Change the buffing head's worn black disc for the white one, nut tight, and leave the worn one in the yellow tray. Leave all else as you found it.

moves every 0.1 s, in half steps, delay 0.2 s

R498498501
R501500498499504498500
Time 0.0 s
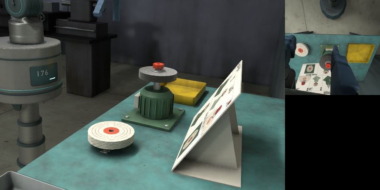C519 R477532566499600500562500578090e398425597

R506502493498512493493
R518506486497528487500
R530512479495546478491
R545520468495566470500
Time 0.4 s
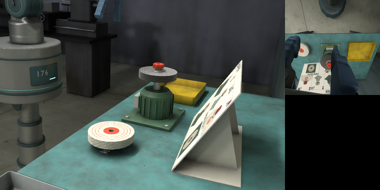C519 R478532565502600499566499575083e398425597

R559524457497582464491
R566528451504594462500
R574528447512600462497
R574530445519602468500
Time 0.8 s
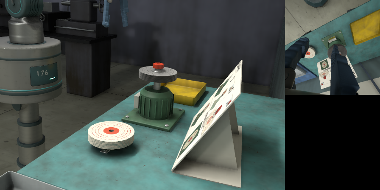C519 R488537558520598492592484536065e399425596

R577530443525602475500
R574532445529602491500
R572532444535602507496
R570530446534598521500
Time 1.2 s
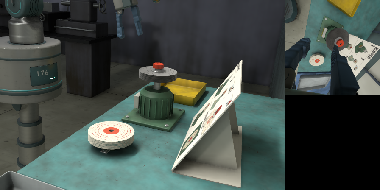C519 R504544547530595487588468465062e409430590

R567530449532596529500
R552528460524588527500
R534528474516576519500
R514522487506558510500
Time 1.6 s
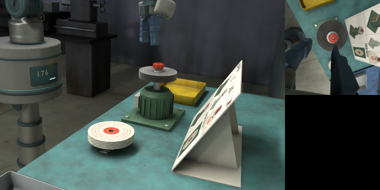C519 R518550537508600497546494412058e431446579

R503514497501538502500
R498508499500520500500
hold
R498500499500502500500
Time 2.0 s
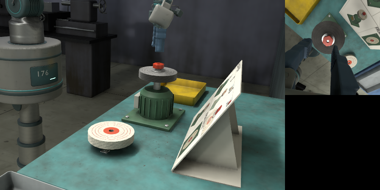C519 R522555535500600500512500401058e440457574

hold
hold
hold
hold
R494494500
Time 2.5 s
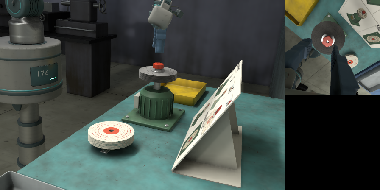C519 R522555534500600500510500400058e441458573

hold
hold
hold
hold
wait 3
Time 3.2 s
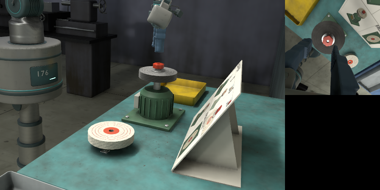C519 R521555534500600500510500401058e440457574

R498510499
R501526498500498500500
R503548497
R505560495498498499500
R503560497
R500552500
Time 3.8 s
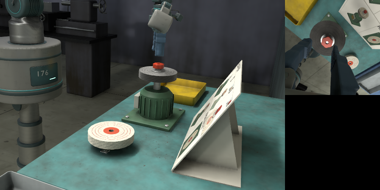C519 R522560534500600500511500401058e442460573

R497532503501498498500
R496518507
R497504505
R497500503
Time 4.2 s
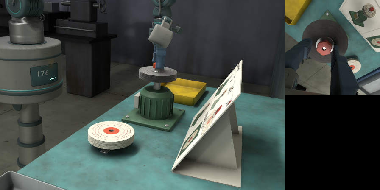C519 R523571534500600500512500401058e445464571

hold
R498498501500500500460
R498498501500500500460
R498498501500500500460
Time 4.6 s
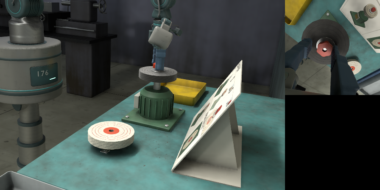C519 R523572534500600500512500401058e445464571

R498498501500500500460
R498498501500500500490
R498498501500500500490
R498498501500500500490
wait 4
R501498502500476500500
R507498504500448500500
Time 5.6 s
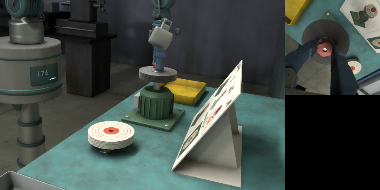C519 R523572534500600500512500401043e445464572

R513496507500414500500
R515496512498392499500
R514496516498378499500
R511496521498376499500
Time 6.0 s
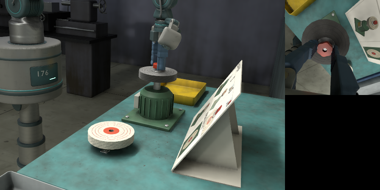C519 R524572535500600500543500410043e446466572

R507498522500376500500
R502498525500376500500
R497498526500376500500
R492498525500376500500
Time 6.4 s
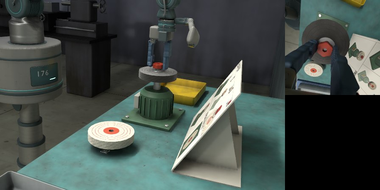C519 R527572538500600499597500474043e448466574

R488498524499376502500
R482498520499376502500
R479498517499376502500
R476498512499376504500
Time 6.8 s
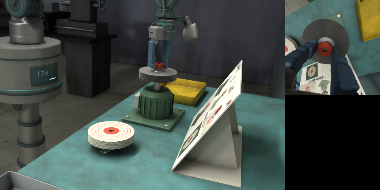C519 R527572543501600499582500557043e447464576

R473498508497376503500
R472498503497376503500
R474498497497374503500
R475496493495374503500
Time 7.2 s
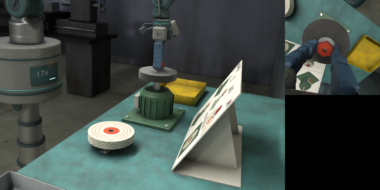C519 R523572545501600500509499600043e444460577

R478496488495376503500
R481496485496376501500
R484496481496376501500
R489496479496374501500
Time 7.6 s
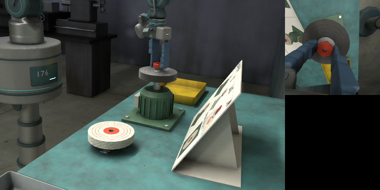C519 R518572544500600501430500571043e442458576

R495496478496374499500
R499496479496378499500
R502496484496400499500
R503496488496426499500
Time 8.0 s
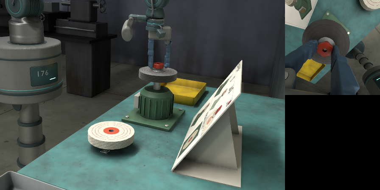C519 R517572539500600501400500491043e442459574

R502496494498460499500
R499496498498484499500
hold
hold
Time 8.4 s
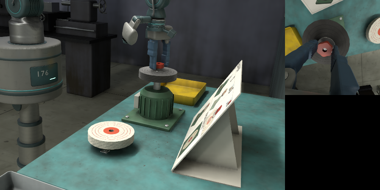C519 R518572537500600500419500441043e442460573

R498496501500500500515
R498496501500500500512
hold
hold
R496498501500504500500
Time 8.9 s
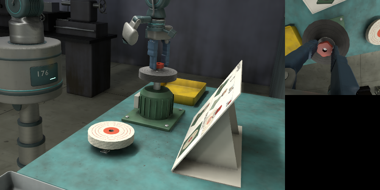C519 R518572537500600500420500440044e442460573

R491498502500524500500
R486498505500552500500
R486496513501586498500
R488496524501610498500
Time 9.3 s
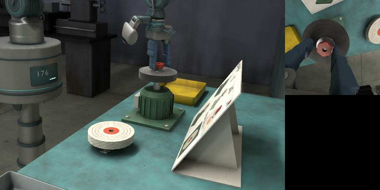C519 R517572537500600500417500445055e442460573

R494498530502624499500
R503498530502626499500
R510498525502626499500
R515496522502626499500
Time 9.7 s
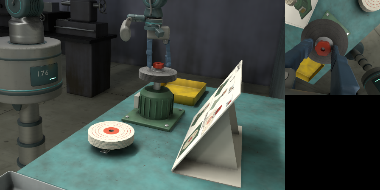C519 R515572541500600499401501511055e441457575

R518496519502628499500
R521496516502628499500
R525498508502626499500
R526498503502626499500
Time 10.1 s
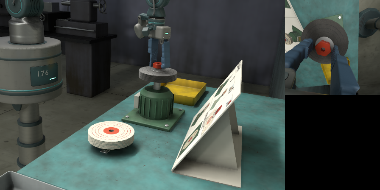C519 R519572545500600499446501584055e442458577

R524498494502626499500
R523498490501626498500
R519498484501626498500
R518496480501626498500
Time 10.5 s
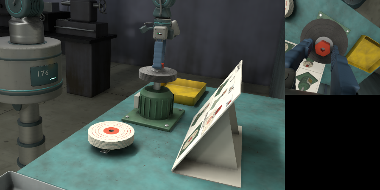C519 R524572546500600500531500595055e446462577

R511496474501626498500
R505496472501626498500
R497498470501626498500
R493498471501626498500
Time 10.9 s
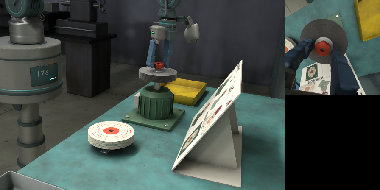C519 R528572542500600500593500537055e448466575

R489496472501626498500
R481496477501626498500
R476496479501626498500
R473496485500622500500
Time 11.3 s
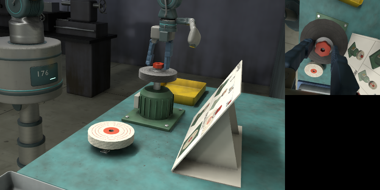C519 R528572537500600500587500451055e448468572

R476498496500596500500
R482498506500562500460
R490498508500530500460
R495496503500510500460
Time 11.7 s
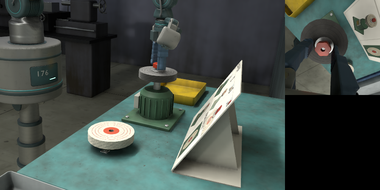C519 R524572533500600500525500403055e446465571

R498496501500500500490
R498496499500494500490
R502496501500474500490
R508496502500450500500
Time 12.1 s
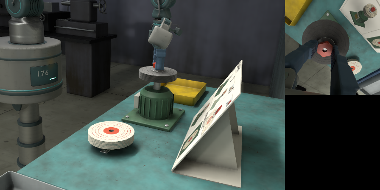C519 R523572534500600500511500401043e445464571

R513496507498416501500
R516496510498392499500
R514496516498378499500
R511496520500376500500
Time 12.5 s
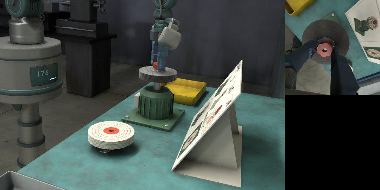C519 R524572535500600500543500410043e446466572

R507496522500376500500
R502496523500376500500
R498496524500374500500
R492496525500374500500
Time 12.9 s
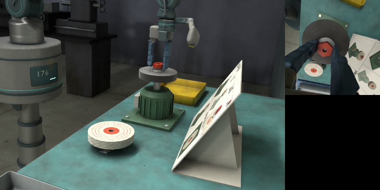C519 R527572538500600499596500474043e448466573

R486496521499376502500
R482496520499376502500
R479496515499376502500
R476496512499376504500
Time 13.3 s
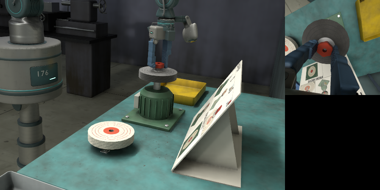C519 R527572543501600499582500557043e447464576

R474496506497376503500
R473496501497376503500
R474496495497376503500
R475496492495374503500
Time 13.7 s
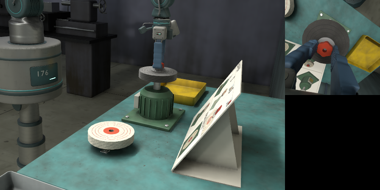C519 R523572545501600500509499600043e444460577

R479496486496374501500
R482496483496374501500
R487496480496376501500
R489496479494376500500
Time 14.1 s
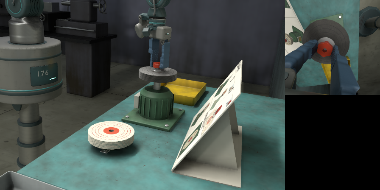C519 R518572544501600501429499571043e442458576

R496496476494376498500
R500496477496378499500
R503496482498400499500
R503496488498426499500
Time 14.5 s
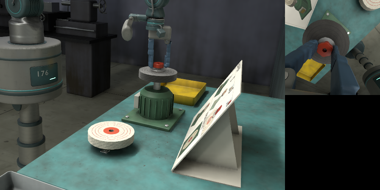C519 R517572539500600501400500492043e442458574

R502496494498460499500
R499496498
hold
R496496499498500499500
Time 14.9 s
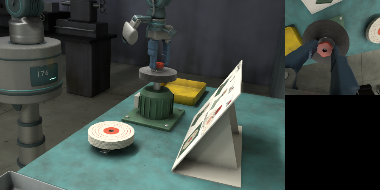C519 R518572537499600501419500441043e442460573

hold
R496496499498500499515
R496496499498500499512
hold
R498498501500500500500
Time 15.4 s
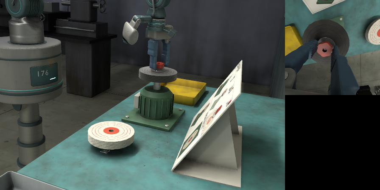C519 R518571536500600500420500440046e442460573

R495498503500514500500
R488498505501536498500
R485496511501568498500
R485496519502600499500
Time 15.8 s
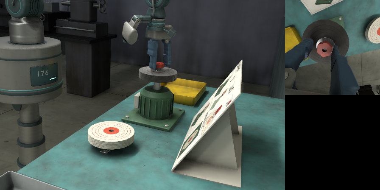C519 R517572537500600500416500445055e442460573

R491498527502618501500
R499498529502626501500
R507498529502626499500
R512498526501628498500
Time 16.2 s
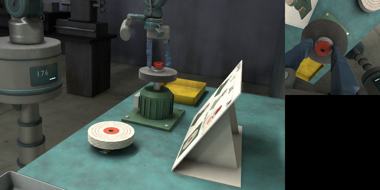C519 R515571541500600500401500511055e441457575

R517496521502626499500
R520496518502626499500
R522498510502626499500
R525498507501626498500
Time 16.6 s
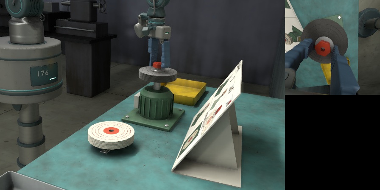C519 R519571545500600500446500584055e442457577

R525498498502626499500
R525496492501626498500
R521498485501628498500
R519496482501626498500
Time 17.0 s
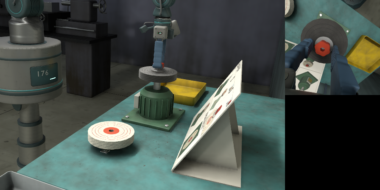C519 R524571546500600500531500595055e445461578

R514496477501626496500
R509496473501626498500
R501498471501626498500
R495498472501626498500
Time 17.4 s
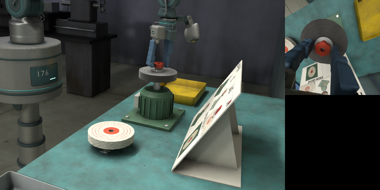C519 R528571542500600500593500536055e448465576

R489496472501626498500
R484496475501626498500
R479496478501626498500
R474498481501626498500
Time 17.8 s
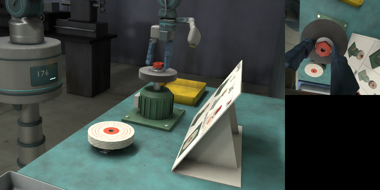C519 R528571537500600500587500451055e448467573

R476496490500610500500
R479498501500580500500
R488496507500544500460
R492498506500518500460
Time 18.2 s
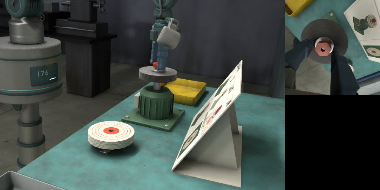C519 R524571534500600500525500403055e446465571

R495498503500504500460
R496498501
R496498501500500500490
R496498501500500500490
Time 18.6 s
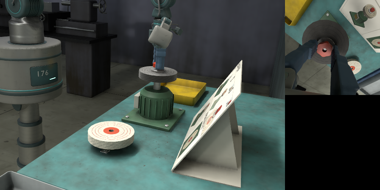C519 R523571534501600500511500401044e445464572

R500498500500486500490
R504498501499462502500
R509498504499432502500
R512498509500402500500
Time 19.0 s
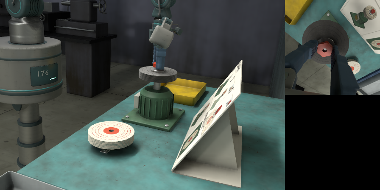C519 R523571534500600500517500402043e445464572

R515498514500382500500
R512498518500376500500
R509498521500376500500
R505498522500376500500
